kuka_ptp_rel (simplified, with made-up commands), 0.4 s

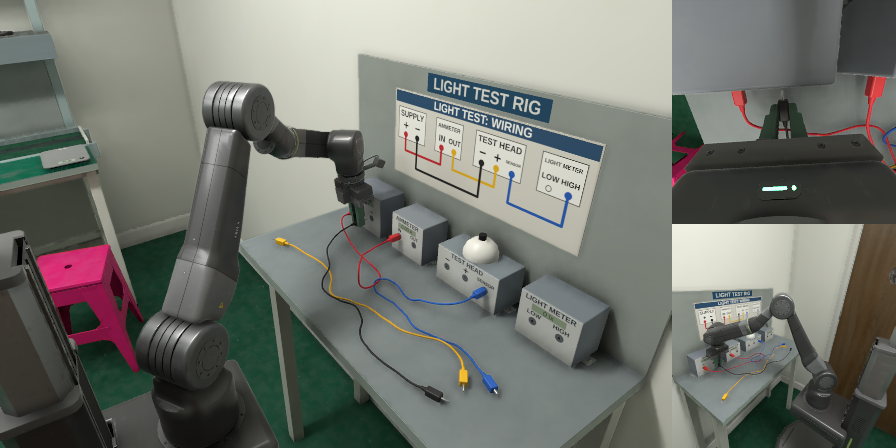R joints -36 42 68 -5 63 33, 596 285 920, 14 1 -99, 8 -100 0, 14. Torso joints 376. Base. Camera 16 -673 1537, 41 77 -49, 87 -49 -4

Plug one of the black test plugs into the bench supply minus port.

PTP_REL {A1 0.36, A2 0.98, A3 -1.17, A4 0.03, A5 0.41, A6 0.56}
GRIP(0.0)
